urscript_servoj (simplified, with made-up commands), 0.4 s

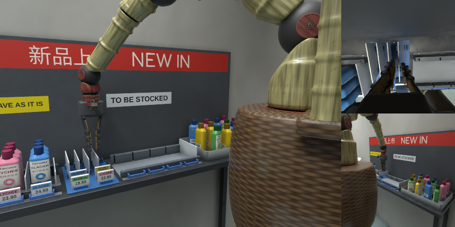R joints -11 47 30 58 0 44 35, 737 134 98, 0 0 -100, -42 -91 0, 18. Torso joints 417. Base. Camera -35 662 368, 58 -80 -16, -81 -59 0
servoj([-0.1868, 0.8214, 0.5183, 1.0208, 0.0001, 0.7743, 0.6156])
rq_move(220)
set_torso([0.417])
set_base([0.000, 0.000, 0.0000])

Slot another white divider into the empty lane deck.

servoj([-0.1832, 0.8211, 0.5184, 1.0212, 0.0003, 0.7739, 0.6121])
set_base([0.000, 0.000, -0.0001])
